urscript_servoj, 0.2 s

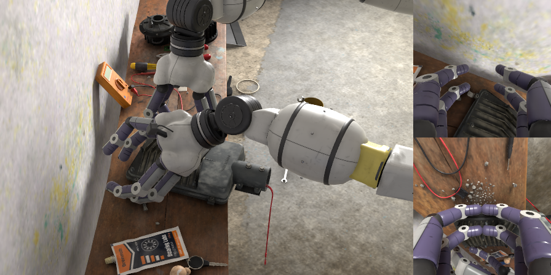R joints 126 26 -92 59 102 -82 -109, 1059 -236 21, 17 23 -96, -80 60 0, 0, tips 29 -12 210, 29 10 210, -29 11 208, -29 -11 208. L joints 120 -3 -93 45 -118 43 -25, 1238 -130 60, 78 -30 -55, -12 -93 34, 70, tips 29 48 233, 29 -48 233, -29 -48 233, -29 48 233. Torso joints 31. Camera 1301 827 1035, -21 -70 -68, -95 30 -2
servoj([2.1967, 0.4491, -1.5971, 1.0351, 1.7828, -1.4254, -1.9052]) # right
rq_move(255) # right
set_thumb([0.029, -0.012, 0.210]) # right
set_index([0.029, 0.010, 0.210]) # right
set_middle([-0.029, 0.011, 0.208]) # right
set_ring([-0.029, -0.011, 0.208]) # right
servoj([2.0971, -0.0531, -1.6228, 0.7770, -2.0509, 0.7481, -0.4345]) # left
rq_move(167) # left
set_thumb([0.029, 0.048, 0.233]) # left
set_index([0.029, -0.048, 0.233]) # left
set_middle([-0.029, -0.048, 0.233]) # left
set_ring([-0.029, 0.048, 0.233]) # left
set_torso([0.031])

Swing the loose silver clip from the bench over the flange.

servoj([2.1923, 0.4415, -1.6034, 1.0263, 1.7805, -1.4308, -1.9076]) # right
set_thumb([0.029, -0.011, 0.209]) # right
set_index([0.029, 0.008, 0.209]) # right
set_middle([-0.029, 0.012, 0.209]) # right
set_ring([-0.029, -0.012, 0.209]) # right
servoj([2.0964, -0.0516, -1.6247, 0.7804, -2.0566, 0.7441, -0.4317]) # left
set_thumb([0.029, 0.047, 0.233]) # left
